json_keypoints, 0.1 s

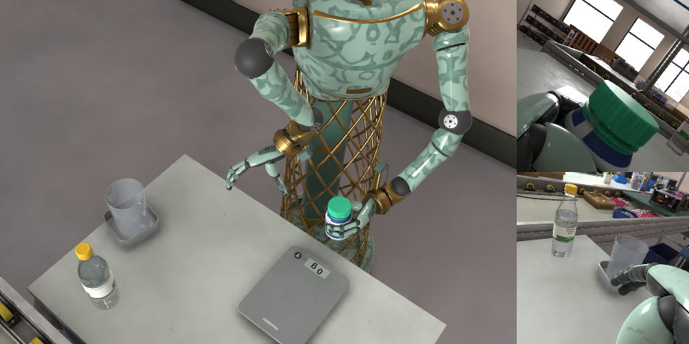R 338 -265 188, 46 -14 -88, -25 -97 2, 81, tips 13 -22 96, 18 101 97, 3 102 98. L 345 -94 72, -17 -98 -13, -98 17 -4, 37, tips 13 -16 103, 17 -67 104, 4 -65 104. Camera 1086 -331 1182, -63 6 -78, 10 99 -1
{"right": {"points": [282.8, -248.3, 293.4, 350.3, -216.1, 187.0, 324.9, -313.4, 189.0], "thumb": [13.1, -22.3, 96.3], "index": [17.8, 101.2, 96.9], "middle": [2.9, 101.7, 98.0]}, "left": {"points": [365.0, 23.5, 87.5, 316.6, -88.8, 71.2, 372.9, -98.8, 73.4], "thumb": [13.0, -16.1, 103.1], "index": [17.2, -67.5, 104.1], "middle": [3.8, -64.6, 104.0]}}

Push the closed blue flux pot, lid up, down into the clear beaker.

{"right": {"points": [287.2, -197.1, 297.3, 352.6, -162.2, 190.4, 328.1, -259.8, 190.8], "thumb": [13.0, -22.2, 96.3], "index": [17.8, 101.6, 96.6], "middle": [3.0, 101.8, 98.0]}, "left": {"points": [365.0, 23.4, 87.9, 323.6, -90.1, 71.9, 365.7, -97.6, 73.5], "thumb": [16.0, -40.0, 97.1], "index": [16.8, -51.6, 102.3], "middle": [3.9, -60.4, 102.8]}}
